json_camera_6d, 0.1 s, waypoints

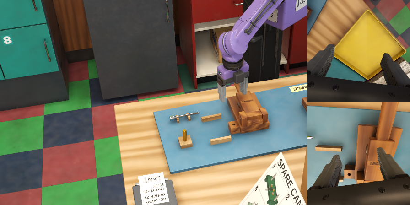R 271 -29 1754, 10 76 64, 91 -33 26, 72. L 781 -287 1722, 9 76 65, 76 -47 45, 94. Base. Camera 2114, -9 -76 -65
{"right": {"position": [0.271, -0.029, 1.754], "rotation": [-0.410, -0.558, 0.721, 0.907, -0.333, 0.258], "gripper": 0.072}, "left": {"position": [0.781, -0.287, 1.722], "rotation": [-0.646, -0.449, 0.618, 0.758, -0.473, 0.449], "gripper": 0.094}, "base": [0.000, 0.000, 0.000]}

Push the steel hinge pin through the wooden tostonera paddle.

{"right": {"position": [0.211, -0.019, 1.754], "rotation": [-0.698, -0.415, 0.584, 0.710, -0.505, 0.491], "gripper": 0.072}, "left": {"position": [0.781, -0.287, 1.722], "rotation": [-0.645, -0.449, 0.618, 0.758, -0.473, 0.449], "gripper": 0.094}, "base": [0.000, 0.000, 0.000]}
